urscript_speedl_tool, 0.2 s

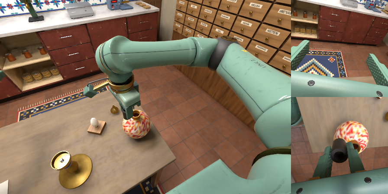R -65 364 267, 0 100 0, -59 0 81, 27. L -524 260 318, -28 25 93, 96 -1 29, 110. Base. Camera 618, 0 73 68, 100 0 0

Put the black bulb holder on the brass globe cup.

speedl(in_tool([0.000, 0.000, 0.000, 0.00, 0.00, 0.00]), a=5) # right
rq_move(216) # right
speedl(in_tool([0.000, 0.000, 0.000, 0.00, 0.00, 0.00]), a=5) # left
rq_move(0) # left
set_base([-0.006, 0.000, 0.08])
